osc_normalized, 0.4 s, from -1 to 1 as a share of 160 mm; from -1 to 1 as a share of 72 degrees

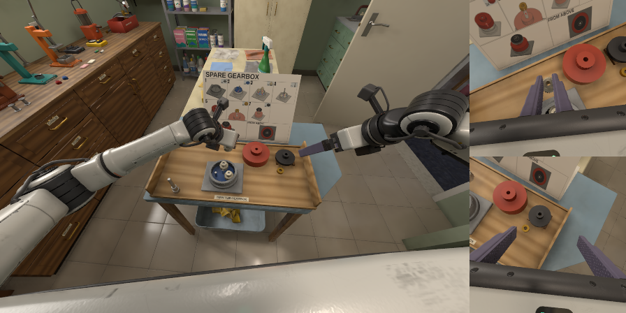R 450 -317 188, 49 11 -87, 21 -98 0, 128. L 564 -19 121, 52 -26 -81, -45 -89 0, 19. Base. Head -5 52. Camera 145 -7 573, 61 -6 -79, -9 -100 0

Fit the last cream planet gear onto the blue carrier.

[0.000, 0.000, 0.000, 0.000, 0.000, 0.000, -1.00, -0.444, 0.253, 0.000, 0.000, 0.000, 0.000, 1.00, 0.000, 0.000, 0.000, 0.000, 0.000]
